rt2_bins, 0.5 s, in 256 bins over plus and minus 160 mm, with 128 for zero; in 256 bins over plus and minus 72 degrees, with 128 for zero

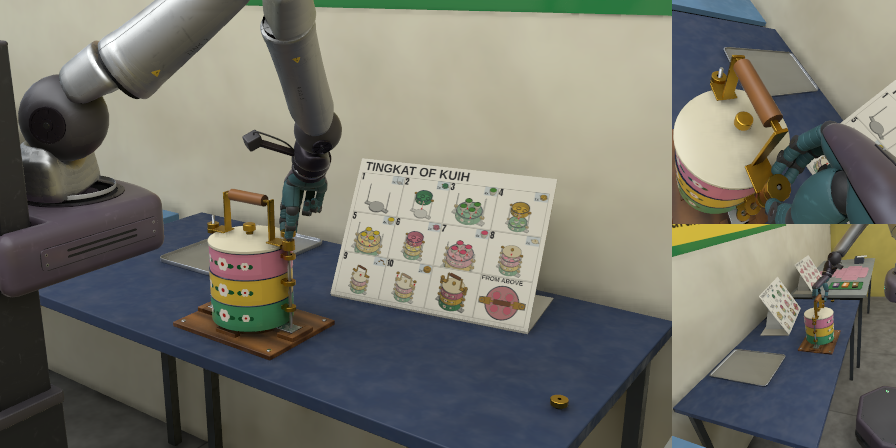R 474 -33 211, -12 13 -98, 75 66 0, 21, tips 15 28 124, 24 65 125, 6 64 125, -10 40 64, -21 39 58. Base. Camera -583 -958 659, 75 58 -30, 61 -79 -1

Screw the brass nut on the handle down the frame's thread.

0 127 128 127 128 128 24 238 128 128 128 128 127 128 128 128 128 128 128 125 129 129 125 128 128 128
